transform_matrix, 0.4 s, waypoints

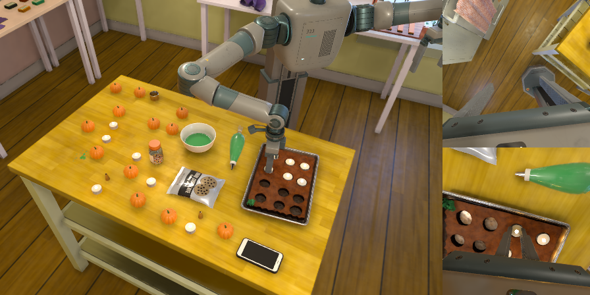R 509 -372 35, 0 0 -100, -87 50 0, 22. L 429 324 323, 0 0 -100, 0 -100 0, 128. Base. Camera 1334 -868 1075, -67 24 -71, 32 95 2
right matrix: -0.497 -0.868 0.003 0.509 -0.868 0.497 -0.001 -0.372 -0.001 -0.003 -1.000 0.035; gripper: 0.022
left matrix: 1.000 0.000 -0.002 0.429 0.000 -1.000 0.001 0.324 -0.002 -0.001 -1.000 0.323; gripper: 0.128
base: 0.000 0.000 0.000

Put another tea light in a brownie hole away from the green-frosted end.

right matrix: -0.497 -0.868 0.002 0.507 -0.868 0.497 -0.001 -0.374 -0.001 -0.002 -1.000 0.047
